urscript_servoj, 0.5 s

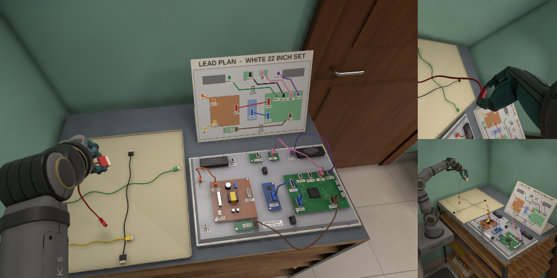R joints 33 -20 43 98 7 51 -14, 448 121 1161, 20 -23 -95, 93 35 11, 13, tips 12 22 104, 13 57 105, 6 38 53. Torso joints 486. Base. Camera 159 -73 1601, 58 -7 -81, -12 -99 0
servoj([0.5829, -0.3481, 0.7513, 1.7069, 0.1222, 0.8965, -0.2466])
rq_move(215)
set_thumb([0.012, 0.022, 0.104])
set_index([0.013, 0.057, 0.105])
set_middle([0.006, 0.038, 0.053])
set_torso([0.486])
set_base([0.000, 0.000, 0.0000])

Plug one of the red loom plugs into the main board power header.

servoj([0.6604, -0.2942, 0.5925, 1.5603, 0.1627, 1.0805, -0.3445])
rq_move(255)
set_thumb([0.013, 0.033, 0.101])
set_index([0.015, 0.046, 0.102])
set_middle([0.006, 0.038, 0.052])
